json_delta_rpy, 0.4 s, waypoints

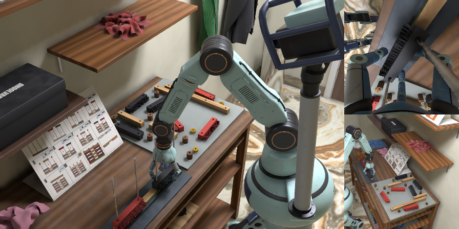R 397 4 65, -2 2 -100, 88 -48 -2, 68, tips 0 -42 147, 36 21 147, -36 21 147. Base. Camera 220 1181 1289, 10 -78 -61, -99 -12 -1

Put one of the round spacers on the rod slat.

{"arm": {"position": {"x": -0.8, "y": -0.2, "z": 139.5}, "index": {"index_x": 0.3, "index_y": 0.0, "index_z": 0.1}, "middle": {"middle_x": -0.4, "middle_y": 0.1, "middle_z": -0.2}}, "base": {"forward": -0.1, "left": 0.0, "turn_left": 0.0}}
